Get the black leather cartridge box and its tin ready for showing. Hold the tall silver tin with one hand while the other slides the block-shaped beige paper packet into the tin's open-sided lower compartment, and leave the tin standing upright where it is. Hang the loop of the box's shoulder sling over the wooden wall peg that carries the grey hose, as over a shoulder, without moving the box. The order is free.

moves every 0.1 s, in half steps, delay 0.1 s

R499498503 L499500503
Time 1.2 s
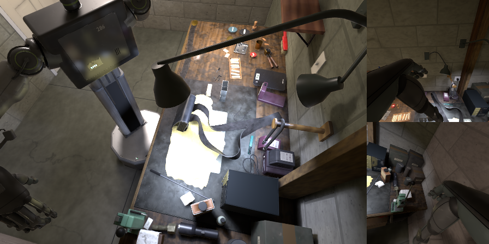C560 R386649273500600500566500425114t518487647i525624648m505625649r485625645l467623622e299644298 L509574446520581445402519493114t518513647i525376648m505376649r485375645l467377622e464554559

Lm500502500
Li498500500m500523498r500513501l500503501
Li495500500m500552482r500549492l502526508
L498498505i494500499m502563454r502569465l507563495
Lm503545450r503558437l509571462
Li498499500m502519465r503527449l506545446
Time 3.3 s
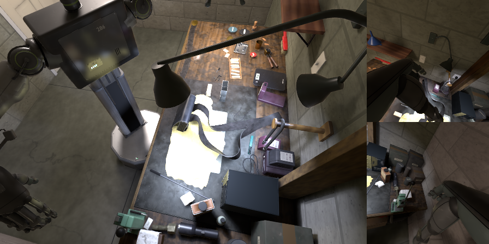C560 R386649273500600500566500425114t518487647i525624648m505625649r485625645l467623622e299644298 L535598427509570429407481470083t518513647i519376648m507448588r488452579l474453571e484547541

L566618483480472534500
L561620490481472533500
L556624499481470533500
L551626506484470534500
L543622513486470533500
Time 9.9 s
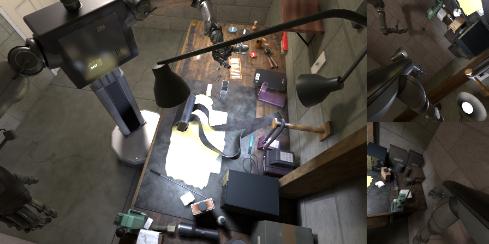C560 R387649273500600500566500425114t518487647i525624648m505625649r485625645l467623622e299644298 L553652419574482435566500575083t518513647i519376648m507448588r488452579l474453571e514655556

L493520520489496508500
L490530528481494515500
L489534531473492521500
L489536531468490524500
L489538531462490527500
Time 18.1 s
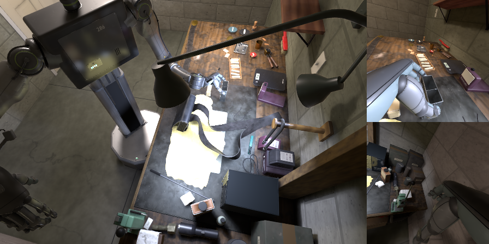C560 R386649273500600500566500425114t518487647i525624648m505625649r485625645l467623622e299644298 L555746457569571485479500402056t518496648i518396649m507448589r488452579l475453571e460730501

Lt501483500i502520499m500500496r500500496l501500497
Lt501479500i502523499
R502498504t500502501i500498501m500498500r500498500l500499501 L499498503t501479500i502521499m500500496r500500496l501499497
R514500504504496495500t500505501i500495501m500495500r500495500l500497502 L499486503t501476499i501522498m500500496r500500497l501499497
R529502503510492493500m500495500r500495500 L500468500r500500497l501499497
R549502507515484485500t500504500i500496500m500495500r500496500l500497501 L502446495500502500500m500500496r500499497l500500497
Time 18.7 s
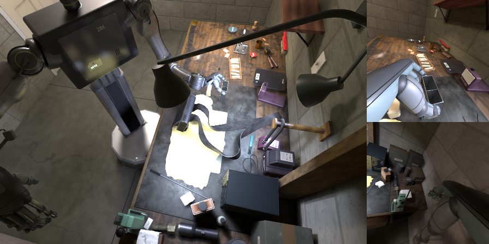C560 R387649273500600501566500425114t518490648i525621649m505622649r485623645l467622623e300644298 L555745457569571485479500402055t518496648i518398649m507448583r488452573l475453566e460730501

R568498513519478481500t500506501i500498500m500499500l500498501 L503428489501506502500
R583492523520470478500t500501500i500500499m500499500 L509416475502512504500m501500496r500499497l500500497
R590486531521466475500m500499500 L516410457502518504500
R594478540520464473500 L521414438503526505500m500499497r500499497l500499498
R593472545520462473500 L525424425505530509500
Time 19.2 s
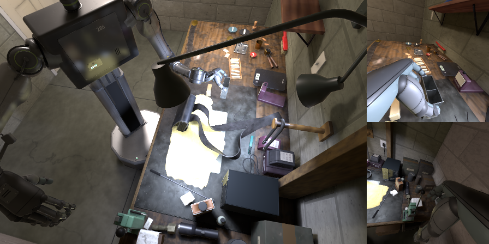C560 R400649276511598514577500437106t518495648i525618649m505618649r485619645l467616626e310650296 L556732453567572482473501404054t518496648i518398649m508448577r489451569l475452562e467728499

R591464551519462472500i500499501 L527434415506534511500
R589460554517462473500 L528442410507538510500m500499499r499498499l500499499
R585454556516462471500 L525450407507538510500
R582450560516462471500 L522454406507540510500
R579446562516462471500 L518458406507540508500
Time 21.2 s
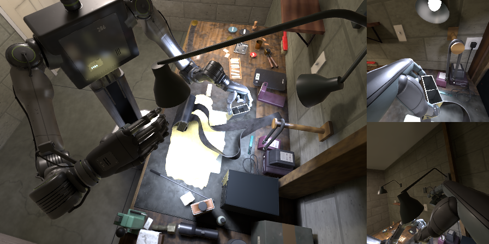C560 R469610315533542585581442497106t518494648i525617650m505618649r485619645l467616626e381663302 L560700381513589457403502475055t518496648i518398649m508446575r488449567l474451560e500711456

R620566483544508501500 L471464425504542503500
R613584482541510508500 L467464427504540503500
R602598483536512512500 L463464427505540502500
R594608485533514514500 L460464426504540500500
R586616490529514516500 L457464425503540501500
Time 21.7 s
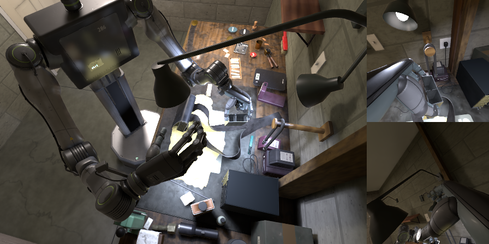C560 R494621312536516592581446478106t518494648i525617650m505618649r485619645l467616626e396670313 L554694365499591459400500503055t518496648i518398649m508446575r488449567l474451560e503705446

R579622494528514519500 L456464426502540499500
R572626499525512521500 L452464428502540499500
R565628506523512522500 L449466427500542500500
R559630512520512524500 L444468426500540500500
R553632519518512524500 L443472424500538500500
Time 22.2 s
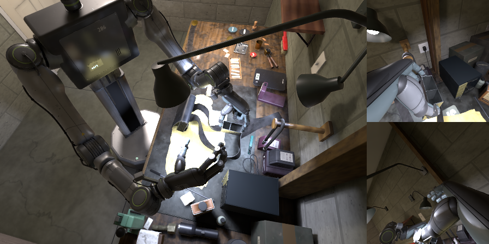C560 R511644311542502591584462462106t518494648i525617650m505618649r485619645l467616626e402677323 L545688350488592463405500531055t518496648i518398649m508446575r488449567l474451560e504699436

R549632523518510524500 L445480428500532500500
R546632530515510524500 L449490435500526500500
R542630536515508524500 L461498448
R538630545513508525500 L470502462
R538626554512506523500 L481502478
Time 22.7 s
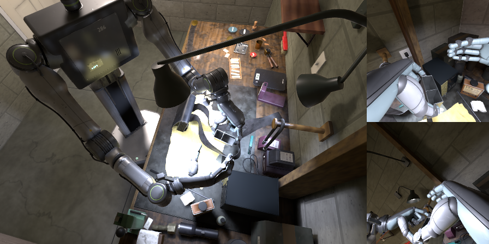C560 R522671315548499588586482453106t518494648i525617650m505618649r485619645l467616626e406683332 L535685336480592467414499550055t518496648i518398649m508446575r488449567l474451560e500695426

R538616566510506522500
R540596574508504519500
R541574580506504515500t500502500m500498500r500498500l500498501
R536544571503502510500t500505500i500496500m500495500r500495500l500495502
R529522557t500508500i500493500m500492500r500492500l500493503
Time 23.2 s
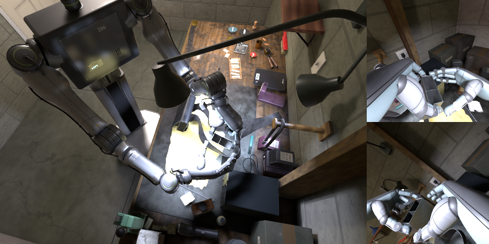C560 R530693327551499586586497449105t518494648i525617650m505617649r485618645l467616626e410688342 L533686333480592467414500551055t518496648i518398649m508446575r488449567l474451560e498695423

R515506535t500510500i500490500m500490500r500490500l500491503
R506500519t500507500i500490499m500489500r500489500l500491502
Rt500498500i500490500m500495500r500490500
Ri500497500m500495500r500495500
Rm500496500r500497500
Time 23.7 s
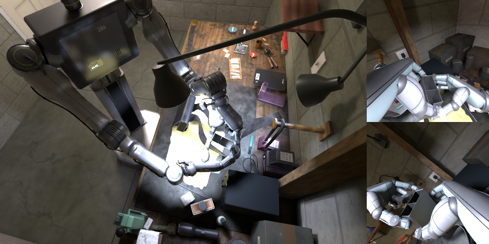C560 R534697334551500586586500449084t518502648i525603649m505604649r485603645l467603630e413689346 L533686333480592467414500551055t517495648i518398649m508446575r488449567l474451560e498695423

R495496503t500510501i500497500m500498500
Rt500519501i500492500m500498500
Rt501524500i500490500m500496500r500497500l500498500
Rm500495499 Lt501483500i501518499
Ri500490499m500494499l500498500 Lt500494500i500506500
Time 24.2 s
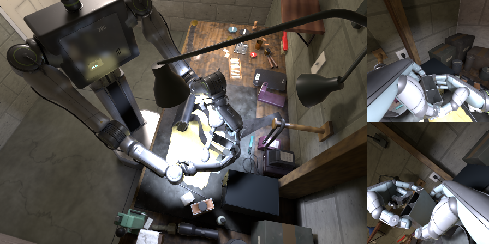C560 R534697334551500586586500449081t518503648i525601650m505602649r485601645l467601630e413689347 L533686333480592467414500551055t517495648i518398649m508446575r488449567l474451560e498695423

Rr500496500 Lt500501500i500499500
hold
Lt500501500
Lt500501500i500500501
Lt500503500i500498500
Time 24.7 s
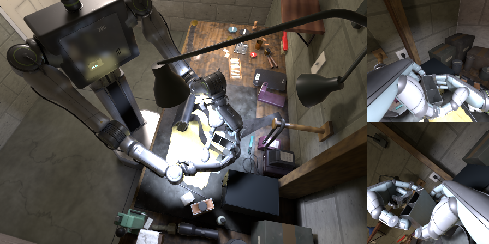C560 R534697334551500586586500449081t518503648i525601649m505601649r485601645l467600630e413689347 L533686333480592467414500551058t517497648i517395649m508446575r488449567l474451560e498695423

Lt500506500i500492500m500501504r500501502l501502502
L498498501t500508500i500489499m500501507r501504504l500501504
Li500492500m500500507r500502507l501503505
Lt501502500m500500507r500501504l501501506
Lm500501506r500500503
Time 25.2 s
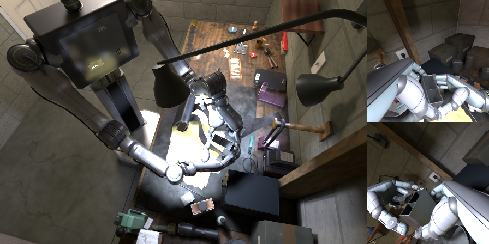C560 R534697334551500586586500449080t519503648i525601649m505601649r485601645l467600630e413689346 L533686333480592467414500551072t517505648i517384649m508447582r488452572l474453565e498695423

L496496502m500501505r500500502l500500504
L499486507t500499500r500500502l500500502
Rt499521500 L505474513499500498500r500500502l500500502
L522462532502494495500r500500502
L538456552504488491500r500500503
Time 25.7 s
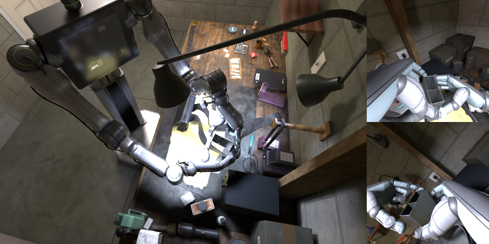C560 R534697334551500586586500449080t518503648i525601649m505601649r485601645l467600630e413689346 L534684334480592467414500551070t518504648i517384649m508448588r488452576l474453570e499694424

L557460576508478489500
L570470596509470486500
L577484608509464484500
L576496616509460484500
L572506620509456484500
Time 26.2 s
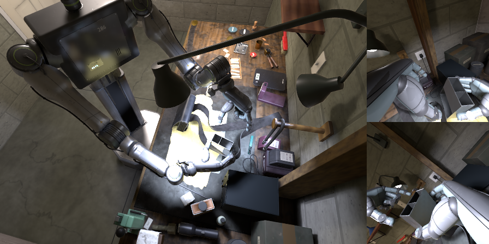C560 R534697334551500586586500449080t518503648i525601649m505601649r485601645l467600630e413689346 L547678351494595469407506535070t518504648i517384649m508448588r488452578l474453570e507692430

L564514622509454484500
L556522624507452483500
L550528625503450485500
L538536625501450486500
L531540624500450487500
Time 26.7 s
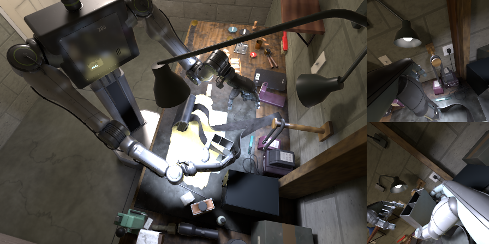C560 R535697334551500586586500449080t518503648i525601649m505601649r485601645l467600630e413689346 L561682376513595473401515505070t518504648i517384649m508448588r488452578l474453570e510698444

L519548624498450488500
L512554623495450487500
L500560623492450489500
L491566621489450488500
L481572620487450489500
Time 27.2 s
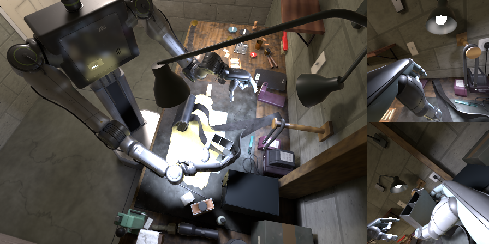C560 R535697334551500586586500449080t518503648i525601649m505601649r485601645l467600630e413689346 L565692400529593477407522471070t518504648i517384649m508448588r488452578l474453570e504709459

L471578618484452488500
L460582615483454489500
L452586613481454490500
L445588609481456490500
L439588606479456491500
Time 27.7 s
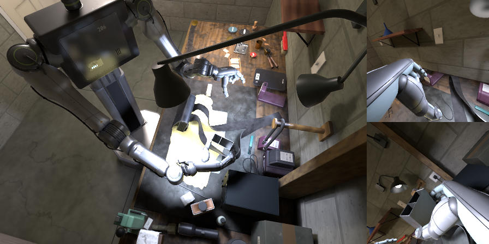C560 R534697334551500586586500449080t518503648i525601649m505601649r485601645l467600630e413689346 L560708423543587478423523440070t518504648i517384649m508448588r488452578l474453570e487722476

L433588602477458492500
L426586599477460492500
L421584597477462492500
L417582595476462493500
L413578595476462493500
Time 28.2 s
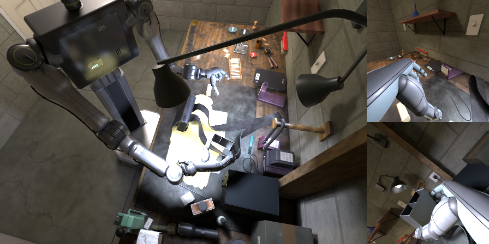C560 R534697334551500586586500449080t518503648i525601649m505601649r485601645l467600630e413689346 L547725443554581478444516419070t518504648i517384649m508448588r488452578l474453570e461731490

L409578592476462493500
L409574592477462492500
L410574590479464491500
L418574583484466491500
L430572572486472491500
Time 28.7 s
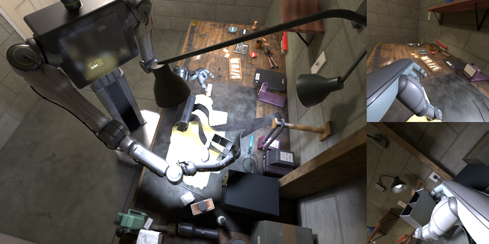C560 R534697334551500586586500449080t518503648i525601649m505601649r485601645l467600630e413689346 L530740461564574481467504406070t518504648i517384649m508448588r488452578l474453570e430731501

L450564550492480493500
L471552530
L486534512
L494518506
hold
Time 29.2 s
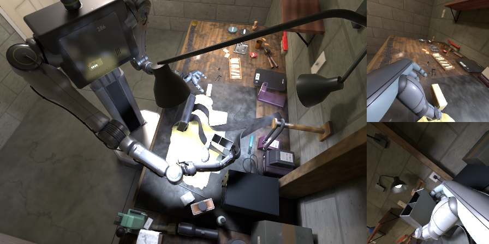C560 R534697334551500586586500449080t518503648i525601649m505601649r485601645l467600630e413689346 L522751469569571484478500403070t518504648i517384649m508448588r488452578l474453570e414728505

hold
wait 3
L496498497
L496496497
hold
hold
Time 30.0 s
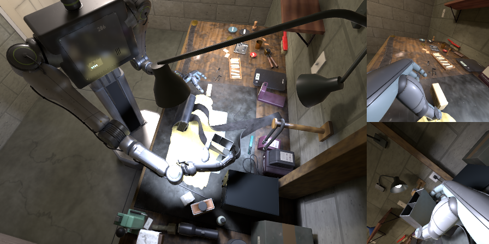C560 R534697334551500586586500449080t518503648i525601649m505601649r485601645l467600630e413689346 L522752469569571484478500403070t518504648i517384649m508448588r488452578l474453570e414728505

hold
L509504495500498500500t500498500i501502500
L519514492t500495500i501505500
L528522489500496500500t500498500i500502500
L530528488t500491501i500508501m500500499r500500499l501500499
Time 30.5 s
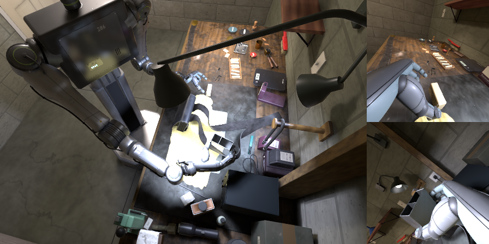C560 R534697334551500586586500449080t518503648i525601649m505601649r485601645l467600630e413689346 L524753468569571485479500402065t518501648i518388649m508448588r488452578l474453570e416729505

L528530489t500499500i500502500m500500501r500500501l501500500
L523532492t500499500
L518530495t500498499i500501499m500500501r500500501l500500501
Rt500520500i499489500r501496500 L514524497t500494500i500506500
L508516498t500491500i500509500
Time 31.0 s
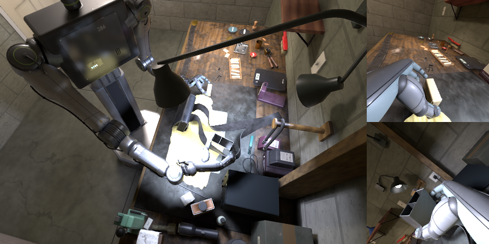C560 R534697334551500586586500449080t518503648i525601649m505601649r485601645l467600630e413689346 L530760467569571486480500402058t518496648i518392649m508448589r488452579l475453571e423730505

Lt500490500i500510500
Lt500489500i500511500
Lt500497500i500504500m500500499r500500499
Lt500487499i501514499m500500497r500500497l500500498
Lt501477498i502525498m500500496r500500496l501500497
Lt501474497i502527497m500500496
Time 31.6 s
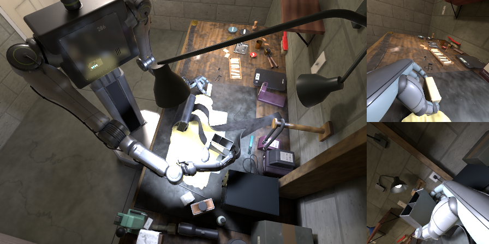C560 R534697334551500586586500449080t518503648i524601649m505601649r486601645l467600630e413689346 L531761467569571486480500402046t519488648i518400649m508448587r488452577l475453570e425730505

Lt501471496i502529496m500500496r500500496l501499497
L497496499m500500496l501500497
L502480499m500500496r500500497l500500497
L506460494m500500496r500500497l500500497
L518432483500506500500
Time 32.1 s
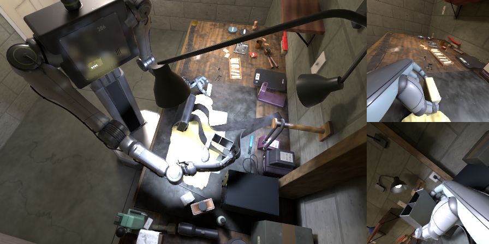C560 R534697334551500586586500449080t518503648i524601649m505601649r486601645l467600630e413689346 L531760466569571486480500402045t518488648i518402649m508448580r489452572l475453565e425730505

L529412469498510501500m500500497r500499497l500499497
L542404448498520501500m500499497r499499497
L553406430498526501500
L558412414499534503500m500499498r499499498l500499499
L560418404502538504500
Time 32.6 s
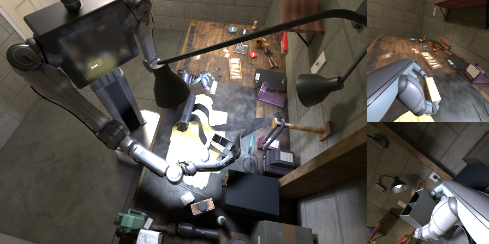C560 R534697334551500586586500449080t518503648i524601649m505601649r486601645l467600630e413689346 L538744457566572478469499405046t517488648i518402649m508447576r488452568l475452562e436731503

L558424398503542505500
L554428394505542504500r500498499l500499499
L550432391505546504500
L546434388506546503500
L542436389509548504500
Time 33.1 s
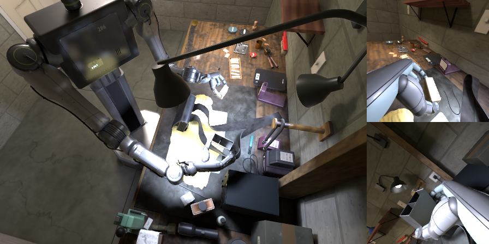C560 R535697334551500586586500449080t518503648i524601649m505601649r486601645l467600630e413689346 L550730436555575462444500417046t517488648i518402649m508447575r488449566l474450560e457731495

L537438391509548504500
L531440394509548504500
L526442397509548504500
L521442400511548503500
L517444402511548503500
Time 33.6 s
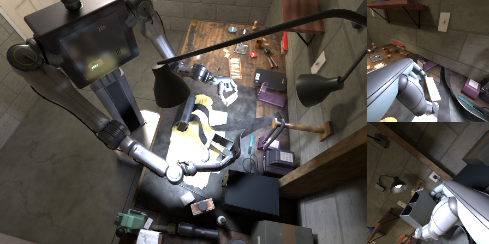C560 R535697334551500586586500449080t518503648i524601649m505601649r486601645l467600630e413689346 L557719414538579452420502440046t518488648i518402649m508447575r488449566l474450560e476727485

L512444405513548502500
L507446408513548502500
L504446411513548502500
L499448414511548503500
L496448418511548503500
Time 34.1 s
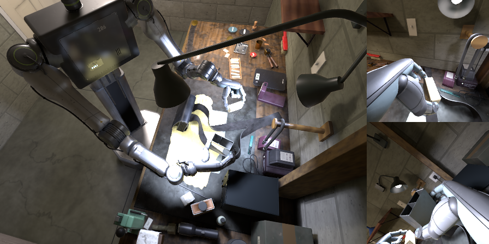C560 R535697334551500586586500449080t518503648i524601649m505601649r486601645l467600630e413689346 L559710395520585451405504469046t518488648i518402649m508447575r488449566l474450560e491720475

L493448420513548502500
L489450422513548502500
L486450423512548501500
L481452426510548501500
L477452428510548501500
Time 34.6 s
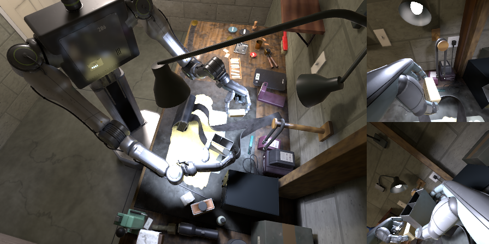C560 R535697334551500586586500449080t518503648i524601649m505601649r486601645l467600630e413689346 L557700379503589455400504502046t518488648i518402649m508447575r488449566l474450560e503711465

L473454428508548502500
L470458428508548502500
L464462422505548502500
L457470416505548502500
Rt499520500i501489500r499496500 L452484412503542501500
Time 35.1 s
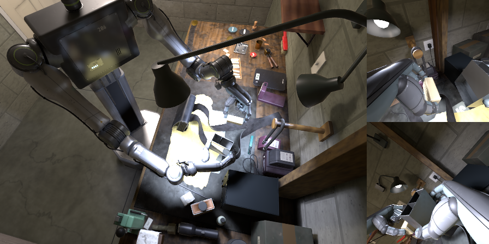C560 R535697334551500586586500449080t518503648i524601649m505601649r486601645l467600630e413689346 L551693364487592462406501535046t518488648i518402649m508447575r488449566l474450560e510703455

L449500414503532501500
L457510430500520500500
L467514447500510500500
L479510470
hold
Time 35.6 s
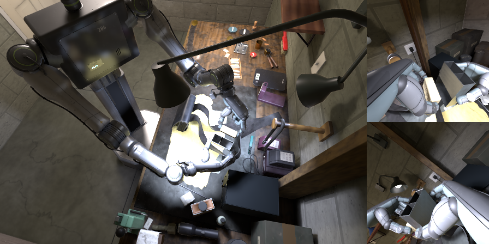C560 R534697334551500586586500449080t518503648i525601649m505601649r485601645l467600630e413689346 L543694350480592467414500551046t518488648i518402649m508447575r488449566l474450560e506700442

L493500495t503471496r500499500
hold
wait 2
L495498498
L491500496
L487500493
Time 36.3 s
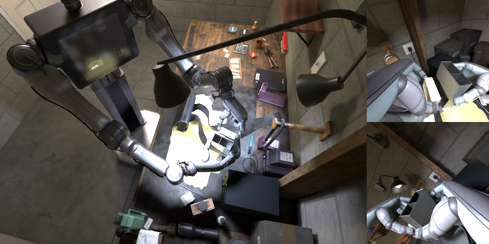C560 R535697334551500586586500449080t518503648i525601649m505601649r485601645l467600630e413689346 L543695348480592467414500551046t518488648i518402649m508447575r488449567l474450560e504701440

L486502491
L487502489
L489502488
L489502488
L490502490
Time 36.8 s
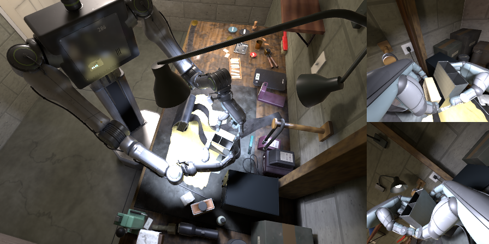C560 R535697334551500586586500449080t518503648i525601649m505601649r485601645l467600630e413689346 L541696347480592467414500551046t518488648i518402649m508447575r488449567l474450560e502702439

L490502490
L489502488
L489502488
L490502490
L492500493
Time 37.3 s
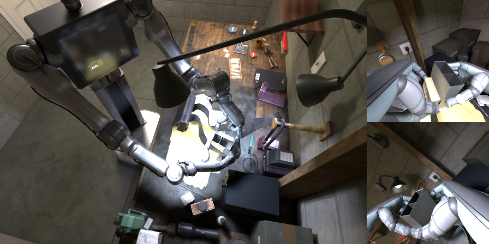C560 R535697334551500586586500449080t518503648i525601649m505601649r485601645l467600630e413689346 L539697344480592467414500551046t518488648i518402649m508447575r488449567l474450560e500702436

hold
hold
hold
Rt501520500i499489500m501495500
Lt502475497i502524497
L496498502t501490500i501510500
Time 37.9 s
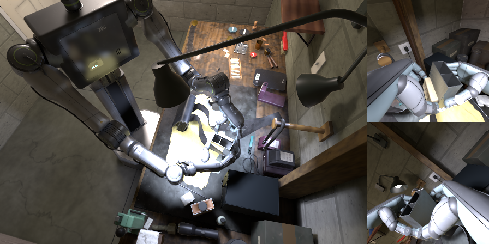C560 R534697334551500586586500449081t517503648i525601650m505602649r485601645l467600630e413689346 L539697343480592467414500551046t518488648i517402649m508447575r488449567l474450560e499702436

L496500502t500501500i501500500
Li500499500
hold
Lt501500500i499500500
Lt500501500i500499500
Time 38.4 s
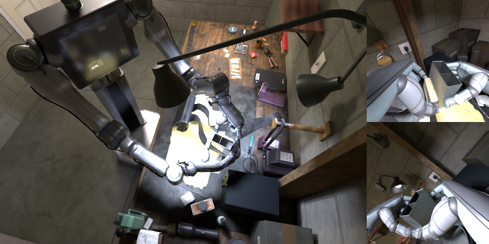C560 R535697334551500586586500449081t518503648i524601650m505602649r484601645l467600630e413689346 L539697343480592467414500551050t518491648i517399649m508447575r488449567l474450560e499702436

L503492510t501505500i501495500m500501503r500501502l500501502
L509486525t500509500i501490500m500501507r500503504l501502504
L503484539t500510500i500489500r500502508l501504505
L488488550t500509500i500491500m500500507r500500505l501502506
L465496549m500500507r500501503l500501503
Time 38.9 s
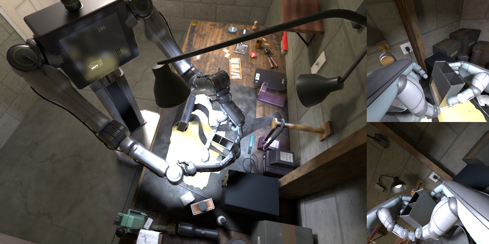C560 R535697334551500586586500449081t518503648i524601650m505602649r484601645l467600630e413689346 L540696346480592467414500551063t518499648i518389649m508448581r488451571l474453564e501702438

L449504541r500500502l501500502
L447510524m500500503r500500502l501500502
L453512505r500500502
L465512490m500500501r500500502l500500502
L474510482r500500502l500500502
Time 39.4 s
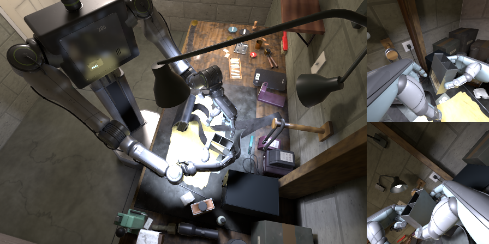C560 R534697334551500586586500449081t518503648i524601650m505602649r484601645l467600630e413689346 L532697353480592466414500551070t518505648i518385649m508448588r488451576l475454569e496708442

L480510479r500501502
L482508480
L485504485
hold
hold
